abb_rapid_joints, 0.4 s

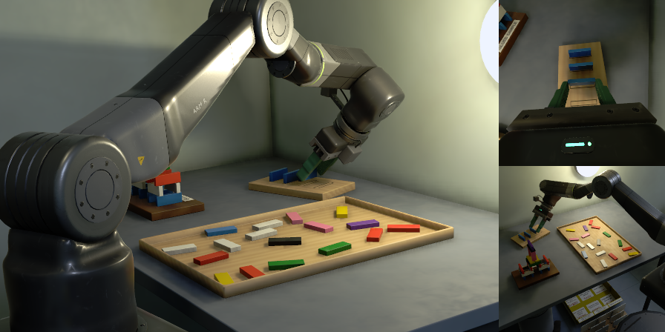R joints -17 75 23 46 78 -90, 762 334 843, -11 70 -71, 99 16 0, 51. Torso joints 415. Camera -334 -836 1194, 61 76 -20, 77 -63 -5
MoveAbsJ [-17.3,75.4,23.2,45.6,78.2,-90.5], vmax, fine, tool0;
g_MoveTo 51.0;
Set_torso [414.9];

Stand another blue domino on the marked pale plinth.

MoveAbsJ [-17.2,75.9,23.1,45.6,78.0,-90.9], vmax, fine, tool0;
g_MoveTo 45.1;
